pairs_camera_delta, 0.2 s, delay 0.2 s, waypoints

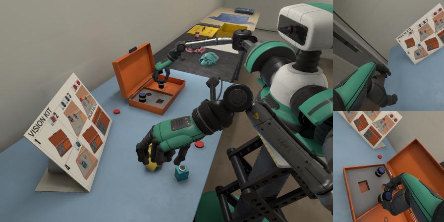R -30 -173 1270, -5 82 57, -97 10 -22, 24, tips 14 25 124, 24 62 126, 6 65 125, -10 43 56, -22 41 51. L -10 110 502, -20 81 56, 98 14 15, 56, tips 15 -11 124, 24 -82 125, 6 -83 125, -10 -40 66, -21 -39 60. Base. Camera 1555, 6 -82 -57

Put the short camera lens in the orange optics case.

R: position x=-70 y=+17 z=-4 rotation rx=-0.1 ry=+11.4 rz=+8.9 grip=-15 thumb thumb_x=+4 thumb_y=+32 thumb_z=-12 index index_x=-3 index_y=-18 index_z=-7 middle middle_x=+0 middle_y=-16 middle_z=-7 ring ring_x=+0 ring_y=-1 ring_z=+0 little little_x=+1 little_y=+0 little_z=+1 | L: position x=+1 y=+0 z=+0 rotation rx=+0.0 ry=+0.5 rz=+0.2 grip=-1 thumb thumb_x=+0 thumb_y=+0 thumb_z=+0 index index_x=+0 index_y=-1 index_z=+0 middle middle_x=+0 middle_y=+0 middle_z=+0 ring ring_x=+0 ring_y=+0 ring_z=+0 little little_x=+0 little_y=+0 little_z=-1 | base forward=+0 left=+0 turn_left=+0.0
